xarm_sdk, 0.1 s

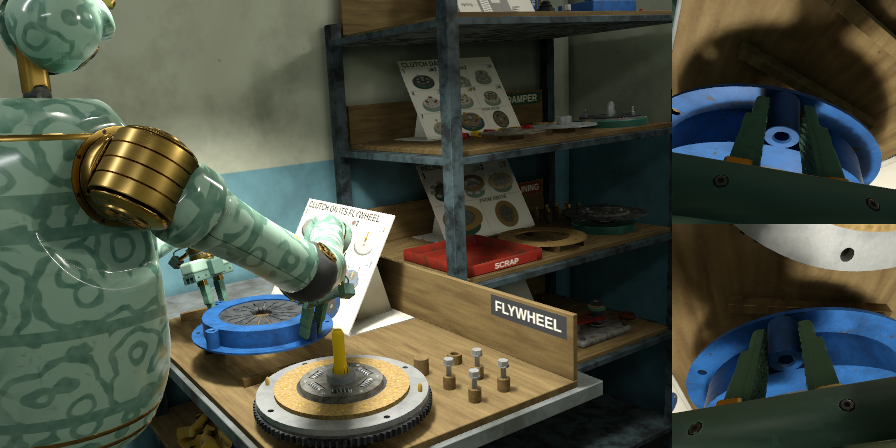R 532 4 108, -3 30 -95, -100 -4 1, 26. L 518 286 108, 0 -30 -95, 100 5 -1, 26. Base. Camera -384 -945 577, 72 67 -19, 67 -74 -7
right.set_servo_cartesian([531.8, 3.9, 108.0, 179.1, 17.4, -87.8])
right.set_gripper_position(199)
left.set_servo_cartesian([518.5, 286.4, 108.2, -179.1, 17.5, 93.2])
left.set_gripper_position(200)
base.move(0.0, 0.0, 0.0)

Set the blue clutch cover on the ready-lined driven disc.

right.set_servo_cartesian([524.0, -17.6, 154.0, 180.0, 18.1, -88.3])
right.set_gripper_position(0)
left.set_servo_cartesian([517.3, 266.2, 152.7, -180.0, 17.9, 91.4])
left.set_gripper_position(3)
